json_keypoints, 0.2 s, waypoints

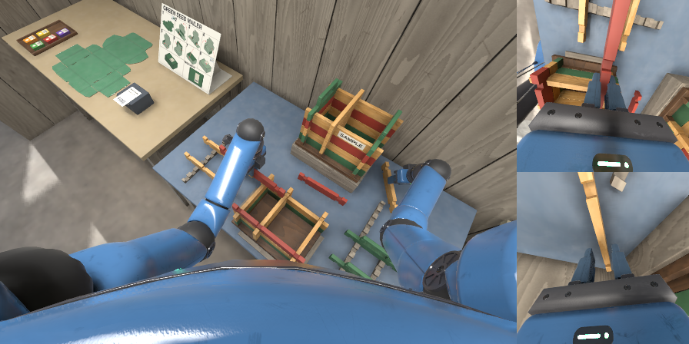R 508 -555 73, 31 -2 -95, 8 100 0, 33. L 497 23 184, 1 1 -100, 78 -63 0, 14. Base. Head 0 62. Camera 95 0 927, 47 0 -88, 0 -100 0
{"right": {"points": [471.1, -552.4, 187.5, 506.4, -581.2, 73.4, 510.5, -528.9, 73.5]}, "left": {"points": [496.3, 22.1, 303.7, 510.0, 12.4, 183.7, 483.9, 33.5, 183.8]}, "base": [0.0, 0.0, 0.000], "head": [0.001, 1.082]}

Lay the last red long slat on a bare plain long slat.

{"right": {"points": [471.0, -552.4, 187.5, 506.4, -581.2, 73.4, 510.4, -528.8, 73.5]}, "left": {"points": [467.0, -28.5, 304.4, 475.1, -34.5, 184.4, 459.3, -21.8, 184.4]}}
